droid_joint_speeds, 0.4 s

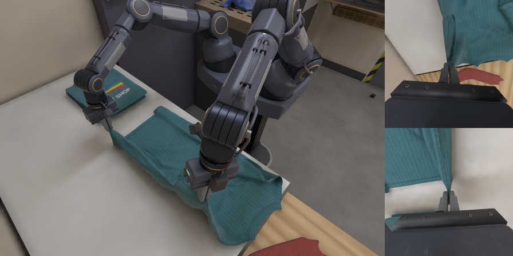R joints 14 67 26 52 -48 70 -74, 646 -240 90, 0 0 -100, 100 -1 0, 4. L joints -21 54 -50 60 23 63 47, 654 263 236, 21 0 -98, -89 42 -19, 3. Torso joints 571. Base. Camera 850 405 756, -48 -45 -75, -68 73 0

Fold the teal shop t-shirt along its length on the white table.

[0.06, -0.12, -0.01, 0.27, -0.06, -0.28, 0.11, 0.94, -0.18, -0.20, -0.05, 0.51, 0.02, -0.40, 0.01, 1.00, 0.000, 0.000, 0.000, 0.000]
